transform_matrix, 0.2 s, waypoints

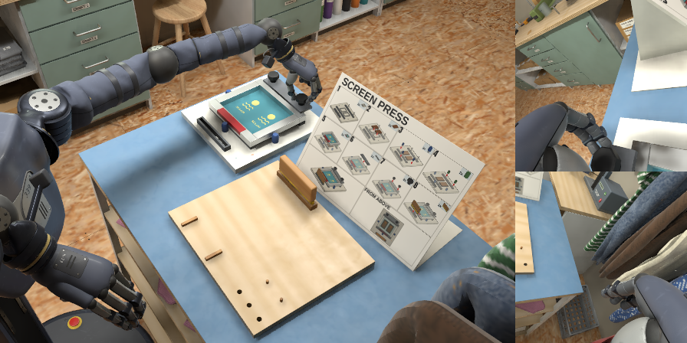R 361 -201 1199, 0 0 -100, 100 0 0, 96, tips 15 -12 123, 21 106 124, 4 106 125, -13 107 122, -28 104 102. L 601 660 948, 0 0 -100, -100 6 0, 29, tips 17 -25 124, 24 -68 125, 7 -69 125, -10 -41 57, -21 -40 52. Base. Camera 659 -585 1933, -10 68 -72, 99 15 0
right matrix: 0.000 1.000 0.000 0.361 1.000 0.000 0.000 -0.201 0.000 0.000 -1.000 1.199; gripper: 0.096; thumb: 0.015 -0.012 0.123; index: 0.021 0.106 0.124; middle: 0.004 0.106 0.125; ring: -0.013 0.107 0.122; little: -0.028 0.104 0.102
left matrix: -0.064 -0.998 -0.001 0.601 -0.998 0.064 0.003 0.660 -0.003 0.001 -1.000 0.948; gripper: 0.029; thumb: 0.017 -0.025 0.124; index: 0.024 -0.068 0.125; middle: 0.007 -0.069 0.125; ring: -0.010 -0.041 0.057; little: -0.021 -0.040 0.052
base: 0.000 0.000 0.000

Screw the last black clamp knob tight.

right matrix: 0.000 1.000 0.000 0.362 1.000 0.000 0.000 -0.201 0.000 0.000 -1.000 1.199
left matrix: 0.006 -1.000 -0.001 0.601 -1.000 -0.006 0.002 0.660 -0.002 0.001 -1.000 0.949; gripper: 0.028; thumb: 0.017 -0.024 0.124; index: 0.024 -0.069 0.125; middle: 0.007 -0.070 0.125; ring: -0.010 -0.041 0.059; little: -0.021 -0.040 0.054
